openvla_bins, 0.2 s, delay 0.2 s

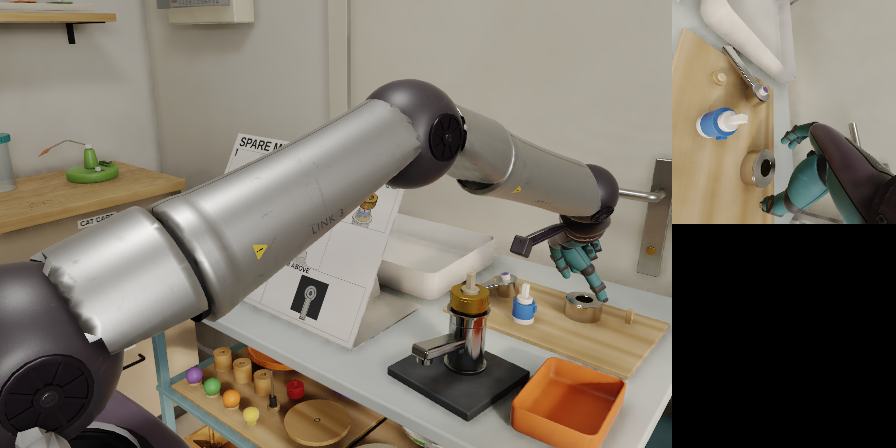R 404 93 929, 50 79 35, -13 -34 93, 80, tips 15 -1 124, 24 94 125, 6 95 125, -10 40 66, -22 39 60. Base. Camera 462, -1 -95 -32

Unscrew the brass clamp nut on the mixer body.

118 107 114 134 154 140 213 128 128 128 128 128 128 128 127 128 128 128 128 128 128 128 128 128 128
